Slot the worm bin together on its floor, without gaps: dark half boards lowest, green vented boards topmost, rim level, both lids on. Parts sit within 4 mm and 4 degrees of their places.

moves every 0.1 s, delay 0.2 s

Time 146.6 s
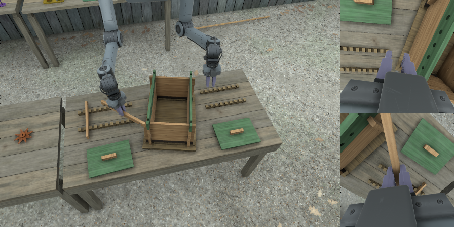C555 R436769439515598491450500414013e421718533 L561768486502597474400500491024e525733578

R521505485500492500500
R515504490499494500500
R507502495
hold
hold
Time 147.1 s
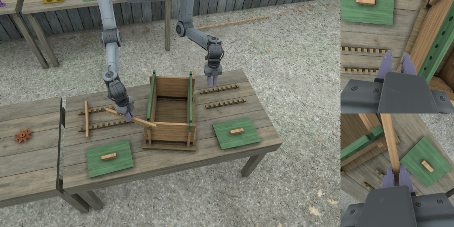C555 R446771432516598493462500407013e421710524 L562768486502597474400500491024e526733578

hold
B500500504
B500500517
B500500534
B500500549
B500500559
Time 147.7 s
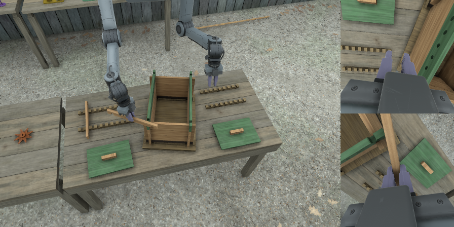C555 R451771431516598493465499406013e425710522 L565768489503597474401500488024e527733581

B500500563
B500500562
B500500555
B500500542
B500500526
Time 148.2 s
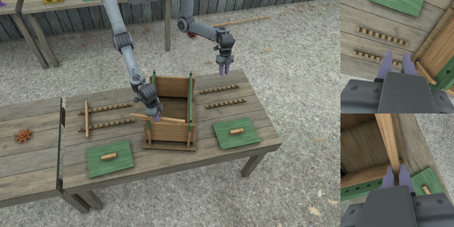C555 R489771431517598497487500401013e444710514 L588768514509597475406500466024e529733594

hold
R499499499
hold
hold
hold
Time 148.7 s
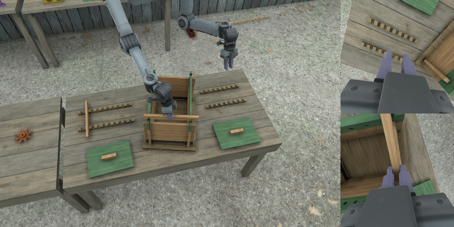C555 R500771433517598498493499400013e448710512 L593768521510597476408500460024e529733597

R497505500
R493511499500501500500
R494513499
R498511500
R500509500
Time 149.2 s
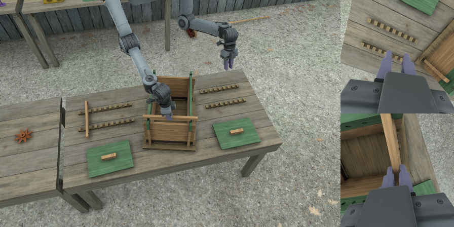C555 R498774433517598498492500400013e446710512 L593768521510597476408500460024e529733597

R500510500
R500510500
R500510500
R500510500
R500508500
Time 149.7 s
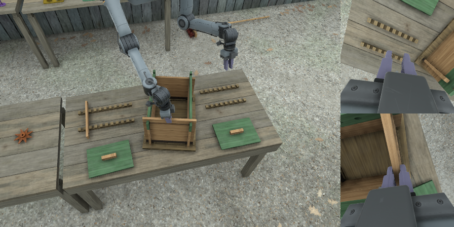C555 R498779433517598498492500400013e446710511 L593768521511597476408500460024e529733597

R500505500
hold
L500500500
hold
R500502500500500500511
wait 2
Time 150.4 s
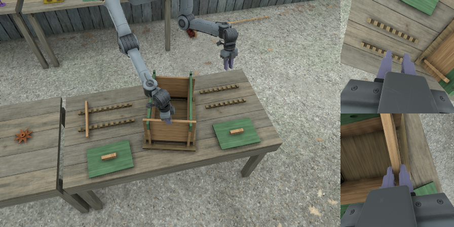C555 R498782433517598498492500400013e446709510 L593768521511597476408500460024e529733597

hold
R500498500
R500488500
R500478501
R497473501500501500500
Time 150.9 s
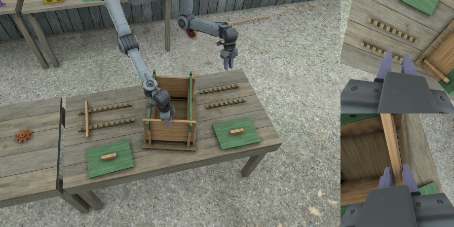C555 R498782433517598498492500400024e446709511 L593768521511597476408500460024e529733597

R490473503501503500500
R475479508501507501500
R460489513501510501497
R451499516502512502500
R449504516502513502500
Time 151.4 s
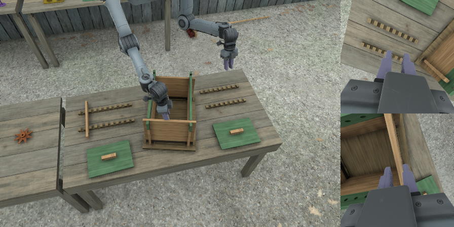C555 R490769435517599497485500401024e444717520 L593768521511597476408500460024e529733597

R450505515502514502500
R451507516502513502500
R457508514501511502500
R462511512501510501500
R461516512501511501500
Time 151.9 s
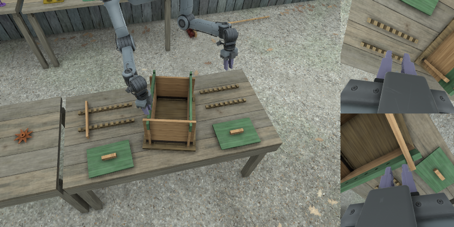C555 R463771444513599497462502408021e436727534 L593768521510597476408500460024e529733597

R457522513501512502500
R454525514501512502500
R454525514501512501500
R455524514501511501500
R455525515502511502500
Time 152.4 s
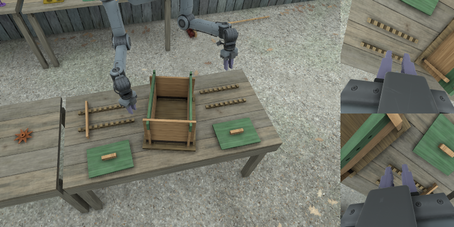C555 R440781452510599496442503418021e428732545 L593768521510597476408500460024e529733597

R455525515502512502500
R454525514501512502500
R454525514501512501500
R455525515501512501500
R456525514501512502500
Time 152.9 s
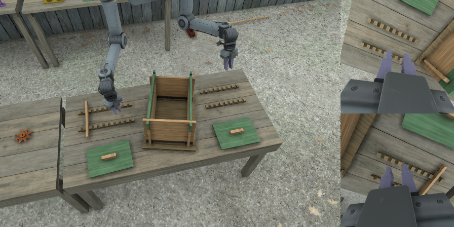C555 R415795461507600497426503433021e420734552 L593768521510597476408500460024e529733597

R454525515501512502500
R454524514501512502500
R455524515501512502500
R455525515501512501500
R455525514501512501500
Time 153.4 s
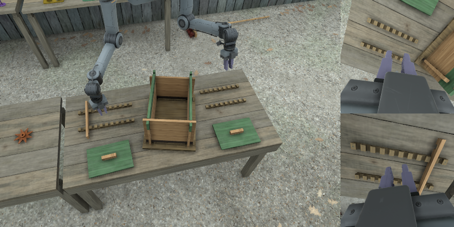C555 R391809469504600498412502452021e413734555 L593768521510597476408500460024e529733597

R456525513501512502500
R458525513501511502500
R461527513501510502500
R466528511501509501500
R477525508500506501500
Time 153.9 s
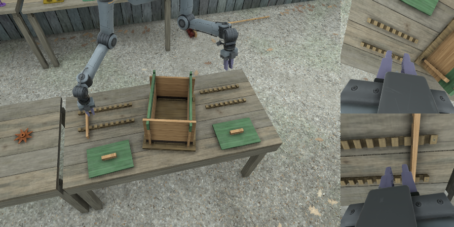C555 R367823478501600499404501473021e403732551 L593768521510597476408500460024e529733597

R487519504500503501500
R495511502
R499503500
hold
R501500501500501500500
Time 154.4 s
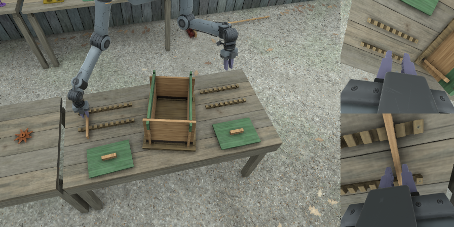C555 R358834481500600500402500481021e397730546 L593768521511597476408500460024e529733597

R500500500
R500502499500500500500
R500509498
R500517499
R499519500
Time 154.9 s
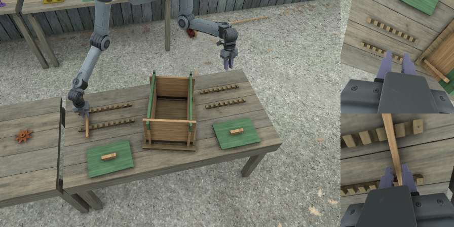C555 R358835481500600500402500481021e397730544 L593768521511597476408500460024e529733597

R499517500
R500510500
hold
hold
R500500500500500500479
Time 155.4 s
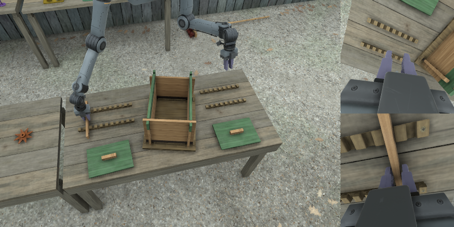C555 R358842480500600500402500481021e393727537 L593768521511597476408500460024e529733597

hold
hold
hold
hold
hold
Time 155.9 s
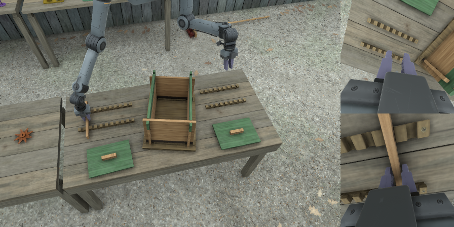C555 R358842480500600500402500481014e393727537 L593768521511597476408500460024e529733597

hold
hold
R500498500e502499500 L500498500
R500491500e502492500 L500491500e500491500
R500483500e501484501 L500483500e500483500
R500477500e502481504 L500477499e499479499
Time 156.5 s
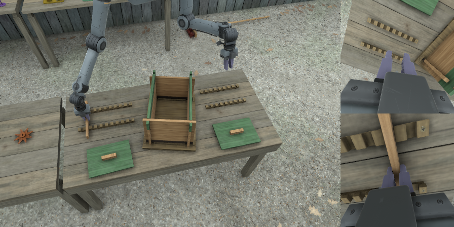C555 R358841481500600500402500481013e394726538 L593766521511597476408500460024e529732597

R500475500e503482506 L500475500e498479497
R501477501e502482504 L500477500e499479498
R500481500e499479499 L500482500e501480501
R500488500e496477492 L500488500e503482505
hold
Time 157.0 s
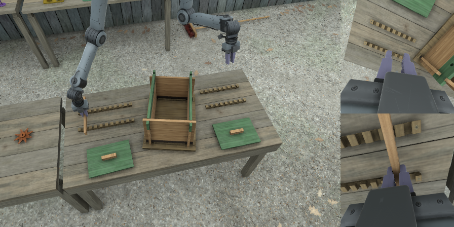C555 R358828481500600500402500481013e395715539 L593754521511597476408500460024e529720596

hold
hold
hold
hold
L500500500 B501502503
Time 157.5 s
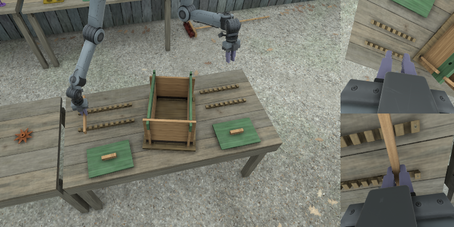C555 R358827481500600500402500481013e394712537 L593753521511597476408500460024e529718597

B503509514
B507520531
B511530547
B513537558
B513540563
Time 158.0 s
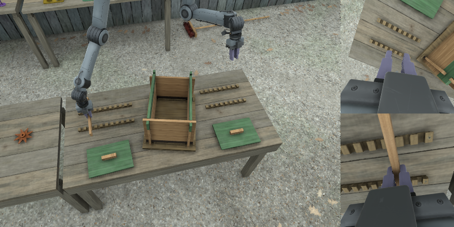C555 R376827472500600500404500473013e407712532 L607753533513597477412500452024e538718603

B512539561
B511533552
B509524539
B505513521
hold
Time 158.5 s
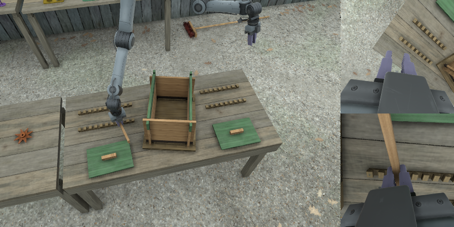C555 R425828458500600500412500453013e442712523 L638752565517596480424500435024e555718619

hold
hold
hold
hold
hold
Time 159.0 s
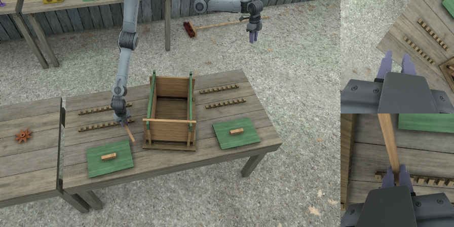C555 R426827458500600500412500453013e444712523 L639753567517597480424500435024e556718620

hold
R501489500
R501476499
R504463499500499500500
R508452496500497500500
R512447495500496500500
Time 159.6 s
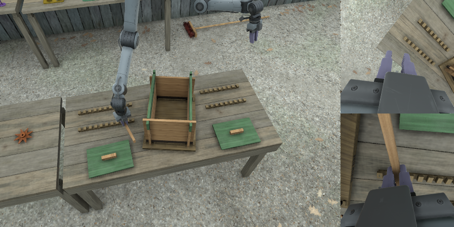C555 R427820458500600500412500452013e446715532 L639753567517597480424500434024e556718620

R513447494500496500500
R515447493501495500500
R516447492501495500500
R519449492500494500500
R522451494500493499500
